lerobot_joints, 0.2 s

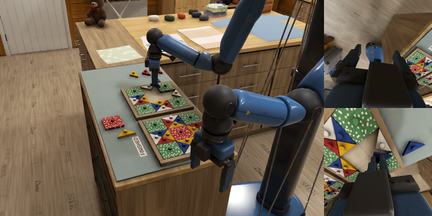R joints 55 9 103 -1 -113 -16, 307 -547 952, -1 0 -100, -64 -77 1, 12. L joints -10 39 76 0 -114 10, 632 118 1052, 0 0 -100, 0 -100 0, 94. Torso joints 776. Base. Camera 1080 471 1610, -53 -66 -54, -78 62 2
{"right_j1.pos": 55.3, "right_j2.pos": 9.2, "right_j3.pos": 103.3, "right_j4.pos": -0.6, "right_j5.pos": -112.6, "right_j6.pos": -15.7, "right_grip.pos": 13, "left_j1.pos": -10.1, "left_j2.pos": 38.6, "left_j3.pos": 75.5, "left_j4.pos": -0.1, "left_j5.pos": -114.1, "left_j6.pos": 10.0, "left_grip.pos": 100, "t1.pos": 776.1, "forward.pos": 0.0, "left.pos": 0.0, "turn_left.pos": 0.0}

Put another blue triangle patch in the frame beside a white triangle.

{"right_j1.pos": 55.3, "right_j2.pos": 8.7, "right_j3.pos": 102.2, "right_j4.pos": -0.6, "right_j5.pos": -110.9, "right_j6.pos": -16.2, "right_grip.pos": 0, "left_j1.pos": -10.1, "left_j2.pos": 38.6, "left_j3.pos": 75.5, "left_j4.pos": -0.1, "left_j5.pos": -114.1, "left_j6.pos": 10.0, "left_grip.pos": 100, "t1.pos": 776.1, "forward.pos": 0.0, "left.pos": 0.0, "turn_left.pos": 0.0}
